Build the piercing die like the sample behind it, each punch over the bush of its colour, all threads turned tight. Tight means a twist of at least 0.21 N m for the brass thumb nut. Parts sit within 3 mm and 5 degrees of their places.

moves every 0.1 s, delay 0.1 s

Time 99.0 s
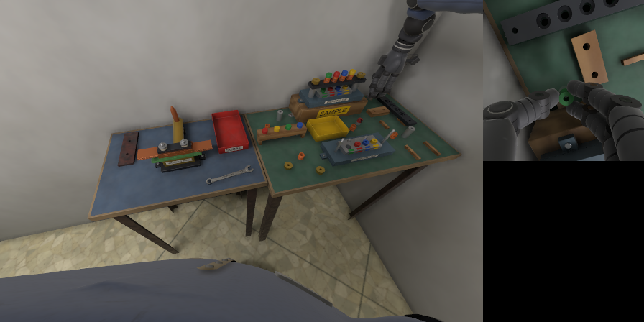C554 R645616432500600501482501402008t500484677i515514678m485514678e639509323

R476473464499494500500e513472475
R472481461499493500500t500508497e517480473
R471488458499493500500e519487473
R470492458499493501500e518491475
R469497457499492501500e517494477
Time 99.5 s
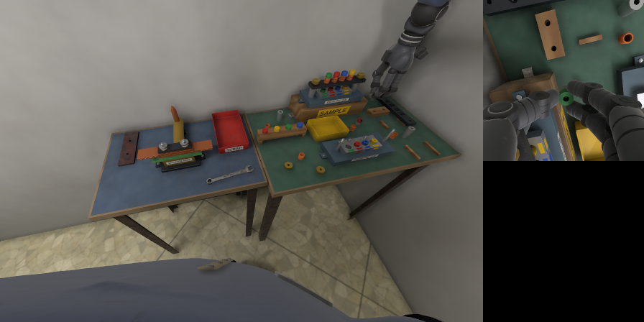C553 R631605411501600501494501400008t500484677i515514678m485514678e649494306

R470500457499492501500e516496478
R469502457498492501500
R469504457499493501500
R469506457499493501500
R471508457499493501500e511502486
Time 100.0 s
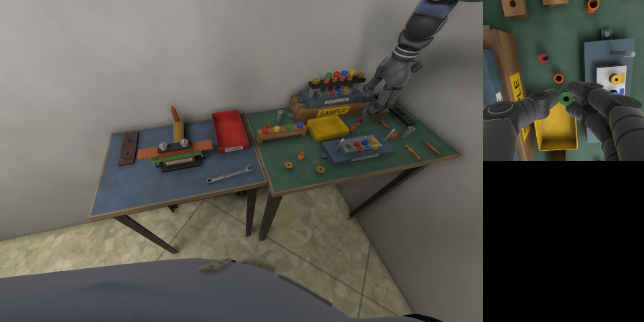C553 R615606388501600502509501400008t500484677i515514678m485514678e659491292

R470510458499493501500
R470511459499494501500
R472512461498495501500
R476512466499496500500e505505496
R484512478499498500500e503505499
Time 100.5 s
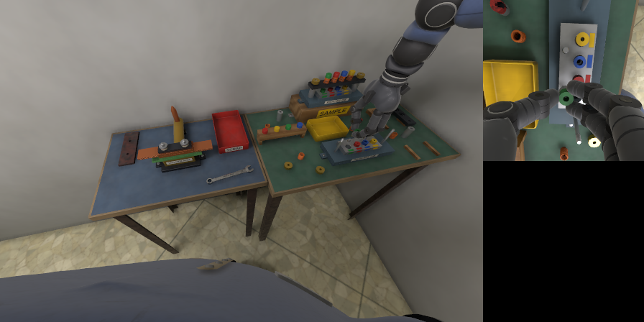C553 R600613366501600501520501402008t500484677i515514678m485514678e664493285

R491510488e503507501
R495506495
hold
R499498499
hold
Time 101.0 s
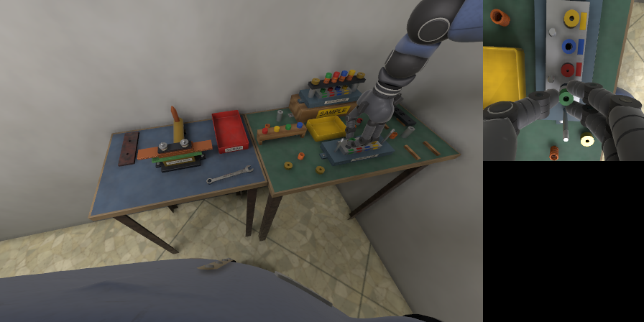C553 R597617362501600500521500402008t500484677i515514678m485514678e665494285

hold
hold
R499502500499500500500
R499504499498500500500
R499504499
R499504499
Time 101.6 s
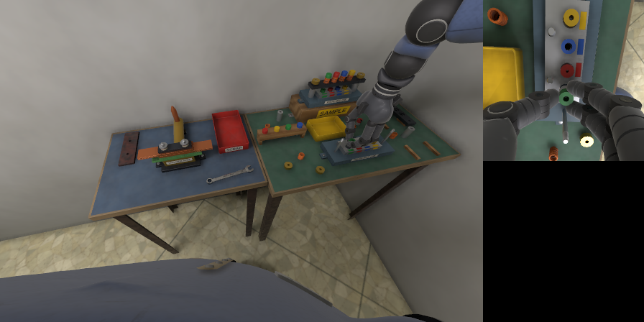C553 R597618361501600499521498402008t500484677i515514678m485514678e664494286

R498503499
R498503499
R499503499
R499503499
R499502500
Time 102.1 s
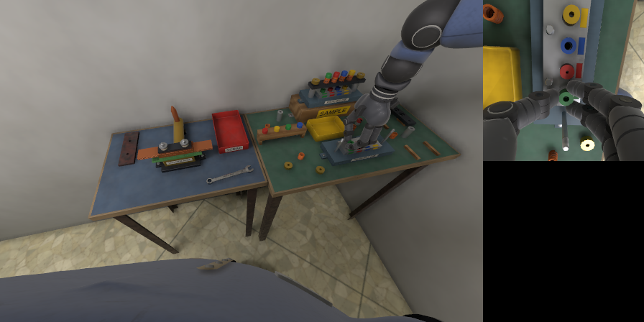C553 R597620361500600498521498402008t500484677i515514678m485514678e665496287

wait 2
Rt500506498i500495498m500496498
Rt500502499i500498499m500499499
Rt500499500i500501500m500501500
Rt500498500i500502500m500502500
R499500499t500497500i500503500m500503500
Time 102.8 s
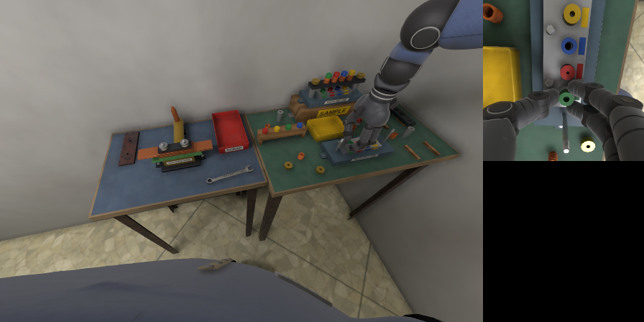C553 R597621362500600498521498402010t500483677i515515678m485515678e665496288

Rt500496500i500504500m500504500
Rt500494500i500507500m500507500
Rm500505500
hold
Ri500501500
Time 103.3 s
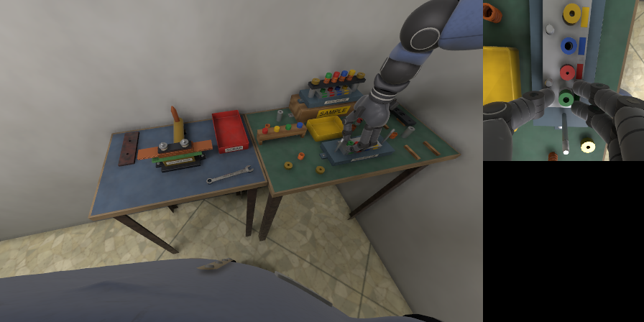C553 R597621361500600498521498402023t500476677i515522678m485522678e665497288

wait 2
R499498499
R499494499
R499489499
R499485498501500500500
R499485495502499500500e504493488
R501489485502499500500
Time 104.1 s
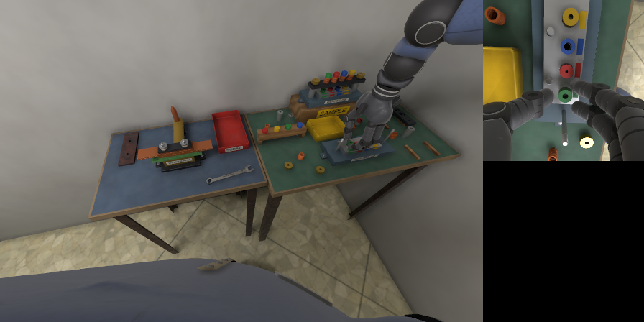C553 R597617361501600499521499402024t500476677i515523678m485523678e665495286

R503494478
R503500484
R501504495
R498509501
R498513502
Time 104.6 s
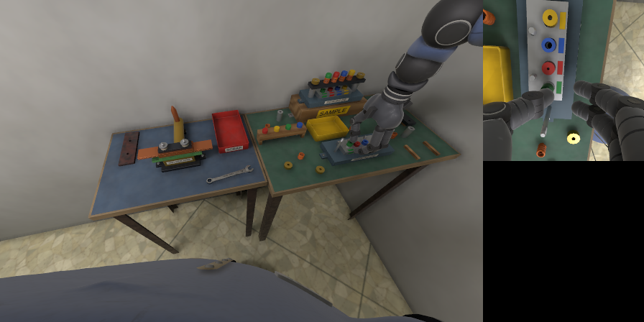C553 R598616355500600501522501402024t500476677i515523678m485523678e668494280

R498517501
R499519500
R499516500t500497502
R499511498t500493504
R500502496t500491506e499499501
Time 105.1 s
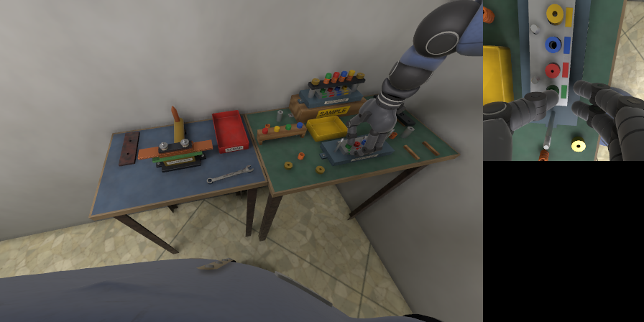C553 R598620357500600503522503403018t500483673i515523678m485523678e669498282

R500491495t500489506e498493498
R500482496t500490505e498491495
R499478497t500496501e499491494
R498485496t500502499e500495496
Rt500504498
